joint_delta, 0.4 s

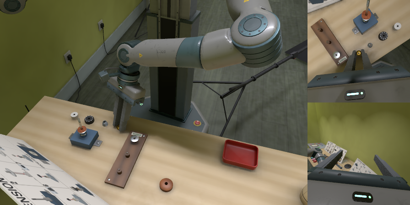R joints 49 35 4 144 -107 81 24, 520 -172 1389, 69 72 -7, 72 -69 0, 128. L joints 72 31 -108 116 43 -69 -100, 532 89 816, 30 -10 -95, -31 -95 0, 21. Torso joints 785. Camera 989 467 1463, -64 -34 -69, -45 89 -2

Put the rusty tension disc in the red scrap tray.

L509502503509509494500518
